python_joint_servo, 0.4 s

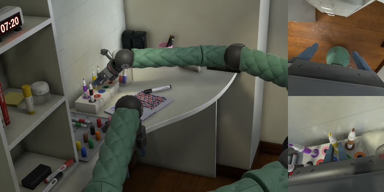R joints 78 43 -75 79 51 -53 40, 1085 -326 836, 76 5 -64, 6 -100 -1, 15. L joints 88 53 -79 126 93 -98 73, 613 187 866, 0 0 -100, 0 -100 0, 110. Torso joints 468. Base. Camera 9 1191 1768, 42 -77 -49, -89 -45 -7
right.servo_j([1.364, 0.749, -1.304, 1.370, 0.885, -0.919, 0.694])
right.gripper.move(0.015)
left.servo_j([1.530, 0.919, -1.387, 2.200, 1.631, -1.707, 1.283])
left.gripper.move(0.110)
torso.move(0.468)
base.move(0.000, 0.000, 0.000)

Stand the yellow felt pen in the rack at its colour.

right.servo_j([1.360, 0.749, -1.304, 1.372, 0.883, -0.917, 0.696])
right.gripper.move(0.030)
